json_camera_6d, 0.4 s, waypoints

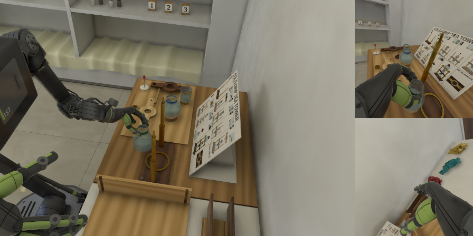R -181 113 439, 71 -18 69, 51 80 -32, 96, tips 15 -12 123, 21 106 124, 4 106 125, -13 107 122, -28 104 102. L -140 42 1082, 62 71 33, -34 63 -70, 38, tips 15 -19 125, 24 -72 126, 7 -72 125, -10 -43 56, -22 -42 51. Base. Camera 1699, 7 -73 -68
{"right": {"position": [-0.181, 0.113, 0.439], "rotation": [0.488, -0.577, -0.655, 0.513, 0.797, -0.319], "gripper": 0.096, "thumb": [0.015, -0.012, 0.123], "index": [0.021, 0.106, 0.124], "middle": [0.004, 0.106, 0.125], "ring": [-0.013, 0.107, 0.122], "little": [-0.028, 0.104, 0.102]}, "left": {"position": [-0.140, 0.042, 1.082], "rotation": [0.706, -0.324, -0.630, -0.340, 0.625, -0.703], "gripper": 0.038, "thumb": [0.015, -0.019, 0.125], "index": [0.024, -0.072, 0.126], "middle": [0.007, -0.072, 0.125], "ring": [-0.010, -0.043, 0.056], "little": [-0.022, -0.042, 0.051]}, "base": [0.000, 0.000, 0.000]}

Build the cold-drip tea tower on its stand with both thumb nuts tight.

{"right": {"position": [-0.181, 0.113, 0.439], "rotation": [0.488, -0.578, -0.654, 0.513, 0.796, -0.320], "gripper": 0.096, "thumb": [0.015, -0.012, 0.123], "index": [0.021, 0.106, 0.124], "middle": [0.004, 0.106, 0.125], "ring": [-0.013, 0.107, 0.122], "little": [-0.028, 0.104, 0.102]}, "left": {"position": [-0.090, 0.081, 1.045], "rotation": [0.686, -0.288, -0.668, -0.419, 0.594, -0.687], "gripper": 0.023, "thumb": [0.017, -0.040, 0.120], "index": [0.023, -0.062, 0.124], "middle": [0.006, -0.062, 0.122], "ring": [-0.010, -0.042, 0.056], "little": [-0.021, -0.041, 0.051]}, "base": [0.000, 0.000, 0.000]}
